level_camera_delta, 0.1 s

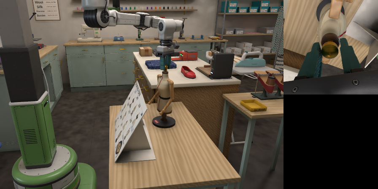R 131 300 1231, 0 100 0, -72 0 -69, 35. Base. Camera 654, 0 35 94, 100 1 0

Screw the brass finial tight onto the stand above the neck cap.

R500499500500488500507 B500500500
